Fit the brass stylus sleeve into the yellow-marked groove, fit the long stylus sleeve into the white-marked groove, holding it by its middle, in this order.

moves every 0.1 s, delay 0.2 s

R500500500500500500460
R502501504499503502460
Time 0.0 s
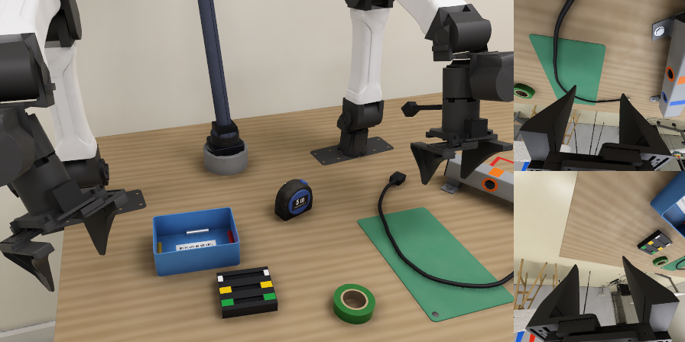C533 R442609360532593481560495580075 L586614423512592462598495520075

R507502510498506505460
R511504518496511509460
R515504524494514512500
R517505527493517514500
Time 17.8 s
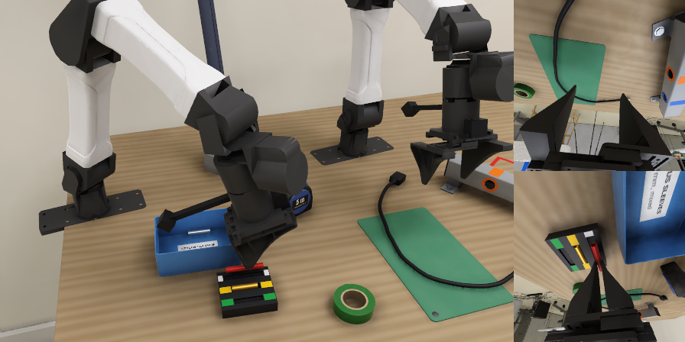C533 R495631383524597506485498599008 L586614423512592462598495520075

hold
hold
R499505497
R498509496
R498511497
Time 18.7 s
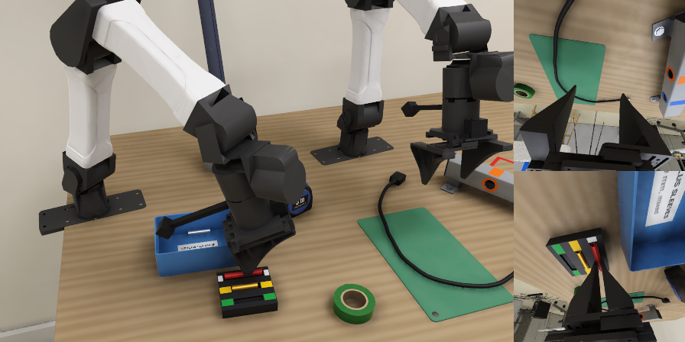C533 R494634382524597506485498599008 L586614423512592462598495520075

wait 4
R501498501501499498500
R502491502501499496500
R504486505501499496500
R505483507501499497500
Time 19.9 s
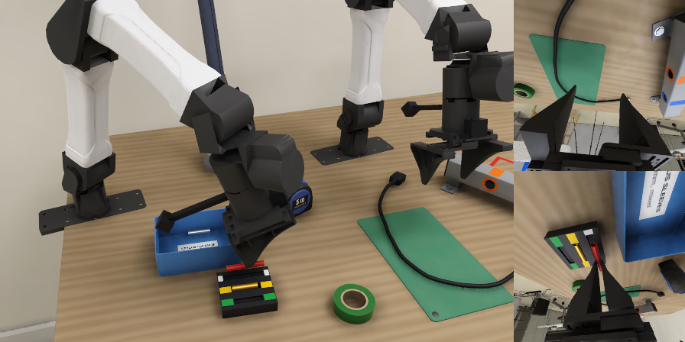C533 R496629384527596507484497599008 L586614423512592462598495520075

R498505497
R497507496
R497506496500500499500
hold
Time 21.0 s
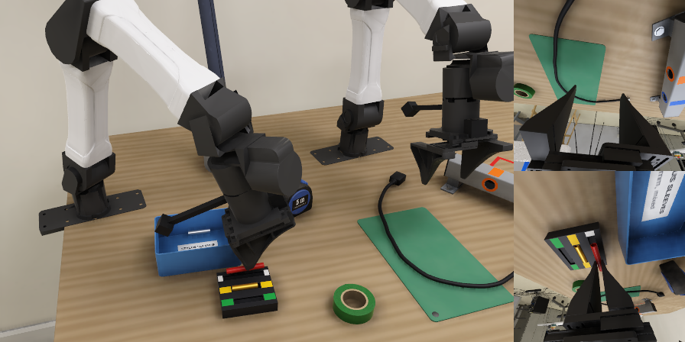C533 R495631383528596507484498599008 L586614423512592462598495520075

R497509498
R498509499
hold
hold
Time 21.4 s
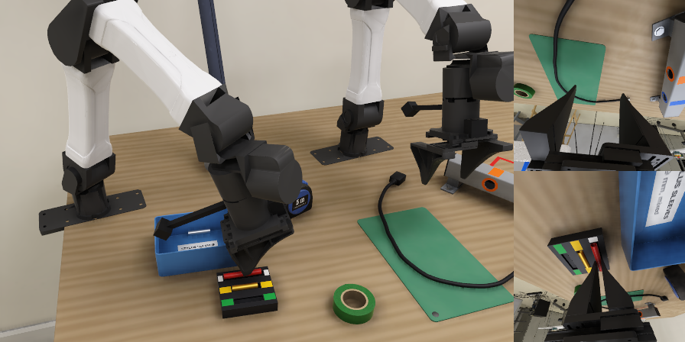C533 R494633382525597506485497599008 L586614423512592462598495520075

hold
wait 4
R500500500500500498500
R501495502501499495500
R504489506501498493500
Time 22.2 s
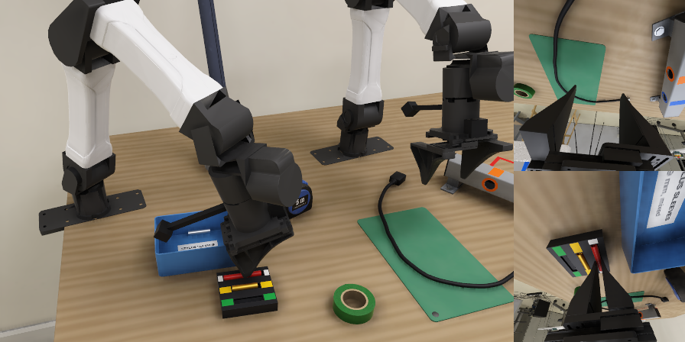C533 R494634382526596506485497599008 L586614423512592462598495520075

R506483509501498494500
R507482508
R505485507500500498500
R503493504
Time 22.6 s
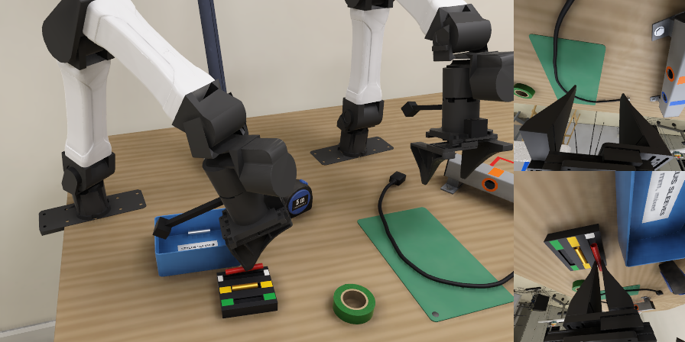C533 R495630384531595508483497599008 L586614423512592462598495520075

R500501499
R498505497
R497507496
hold
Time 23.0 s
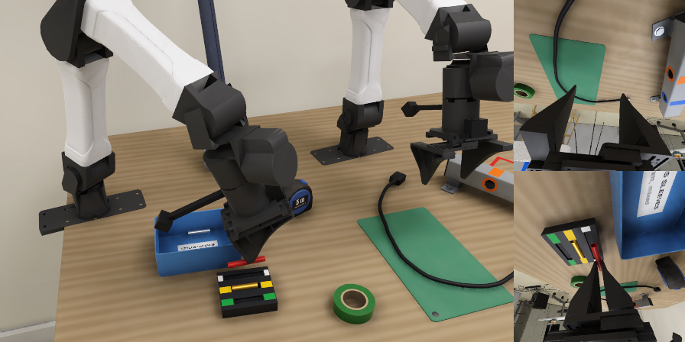C533 R496629384532594508483498599008 L586614423512592462598495520075

hold
hold
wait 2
R499505499500500502500
R499507498500501504500
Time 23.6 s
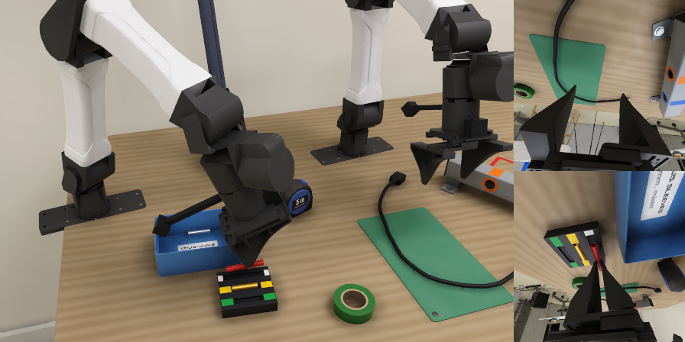C533 R495630383532594507484498599008 L586614423512592462598495520075

R498509496500502505500
R499509496500502505500
R500510497
R500510498
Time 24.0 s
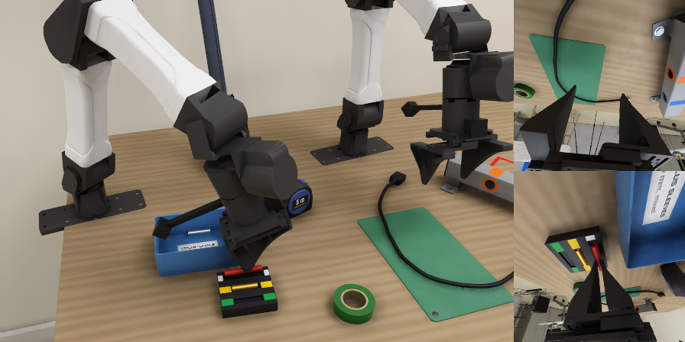C533 R494633383528596507485497599008 L586614423512592462598495520075

R501507499499500501500
hold
hold
hold
hold
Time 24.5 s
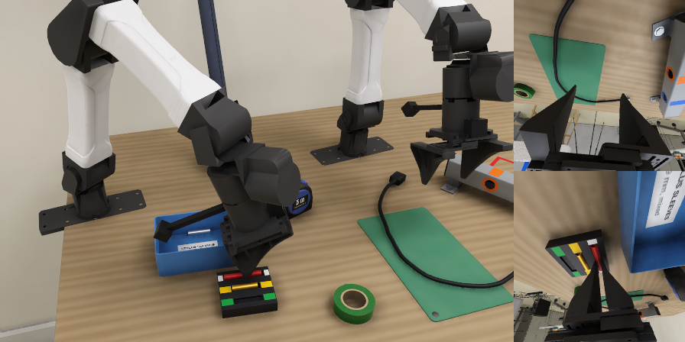C533 R494634383526596507485497599008 L586614423512592462598495520075

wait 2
R500506500500500500509
hold
R501506500
R500506501500500501500
R500498502
R498484501
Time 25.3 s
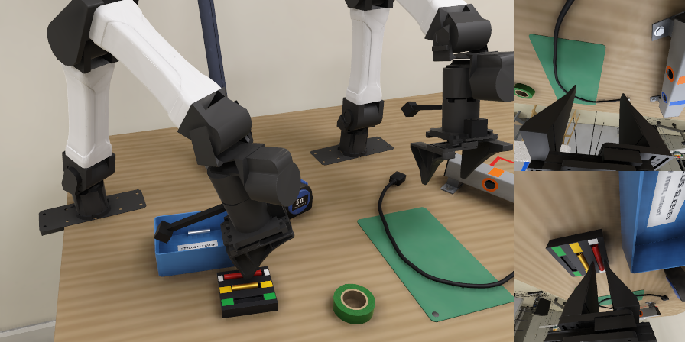C533 R495634382527596506485497599017 L586614423512592462598495520075

R494467503500500500500
R490450506
R488443508
R487447509
R488459508500500500540
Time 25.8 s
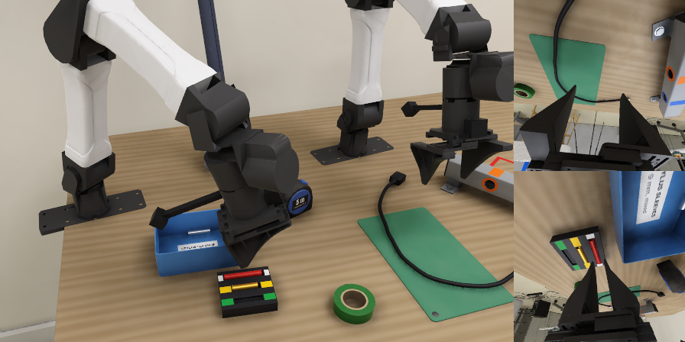C533 R492624384526596507486497599017 L586614423512592462598495520075

R489472507500500500540
R492482505500500500540
R496489503500500500527
hold
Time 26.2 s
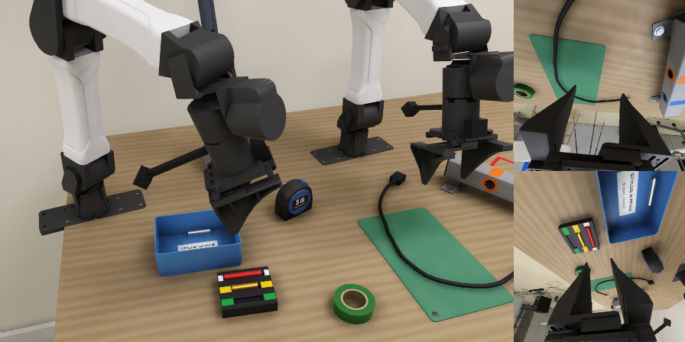C533 R487611387526596507486497599057 L586614423512592462598495520075

R500496499499500499500
R500497499
hold
hold
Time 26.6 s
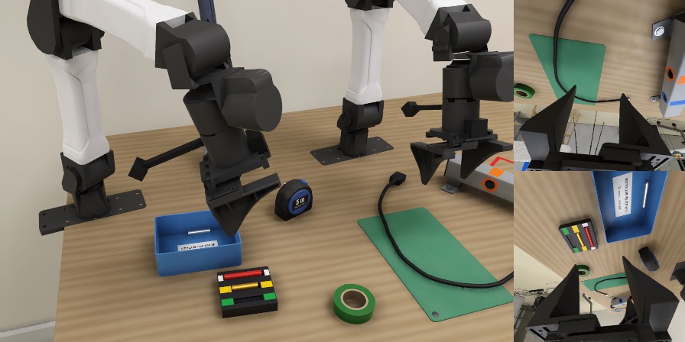C533 R487609387526596507485497599075 L586614423512592462598495520075

hold
hold
hold
hold
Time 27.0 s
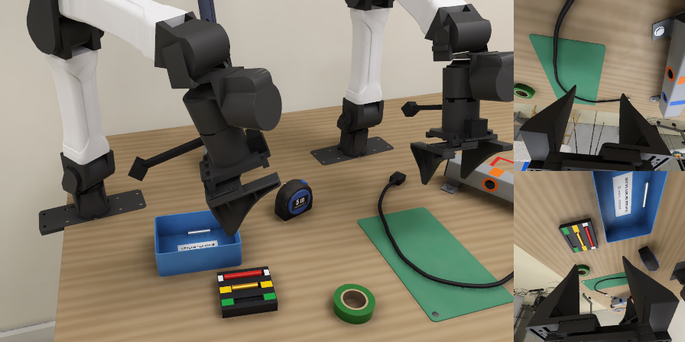C533 R487609387526596507486497599075 L586614423512592462598495520075

hold
hold
hold
hold
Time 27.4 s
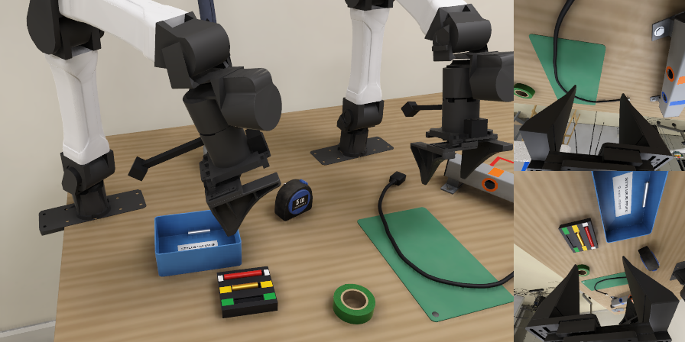C533 R487609387526596507486497599075 L586614423512592462598495520075

done
